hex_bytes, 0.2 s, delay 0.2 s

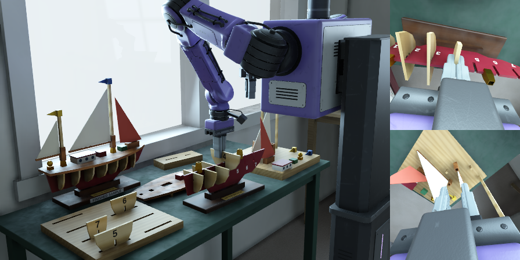R 226 317 1871, 0 100 0, -23 0 97, 24. L 76 448 1471, 0 100 0, 72 0 69, 5. Base. Camera 598, 0 24 97, 100 2 0

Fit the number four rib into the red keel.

800800800800800800BDC7FA80080A800800800FFF800800800
